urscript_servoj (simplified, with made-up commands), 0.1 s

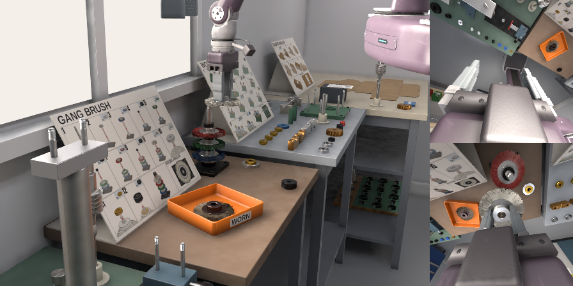R joints 24 53 20 80 1 28 -1, 470 -367 244, 0 1 -100, -40 -92 0, 37. L joints 18 29 0 96 0 55 -18, 467 318 489, 0 0 -100, 0 -100 0, 94. Torso joints 895. Base. Camera 357 935 497, 10 -95 -29, -99 -11 1
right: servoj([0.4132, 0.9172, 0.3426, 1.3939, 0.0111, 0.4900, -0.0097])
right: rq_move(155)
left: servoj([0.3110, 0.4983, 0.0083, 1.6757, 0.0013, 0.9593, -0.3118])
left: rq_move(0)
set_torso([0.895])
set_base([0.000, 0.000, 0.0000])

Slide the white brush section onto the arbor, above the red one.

right: servoj([0.4553, 1.0245, 0.2604, 1.2319, 0.0044, 0.6158, -0.0017])
right: rq_move(255)
left: servoj([0.3114, 0.4973, 0.0086, 1.6768, 0.0009, 0.9589, -0.3119])
set_base([0.000, 0.000, 0.0001])
